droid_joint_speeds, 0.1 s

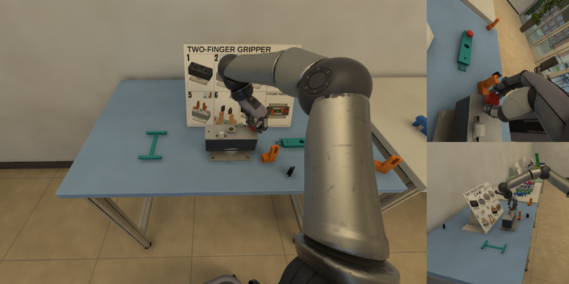R joints 129 26 22 70 -50 -101 158, 490 -302 114, 0 0 -100, -83 -55 0, 18, tips 13 23 105, 20 53 106, 5 54 105, -9 36 47. Torso joints 718. Base. Head -20 49. Camera 124 -28 539, 62 -23 -75, -34 -94 0

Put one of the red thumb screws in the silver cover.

[0.01, -0.02, -0.03, 0.00, 0.03, 0.01, -0.01, 0.97, 0.000, 0.000, 0.000, 0.000, 0.000, 0.000, 0.000, 0.000, 0.000, 0.000, 0.000, 0.000, 0.000, 0.000, 0.000, 0.00, 0.00, 0.00]
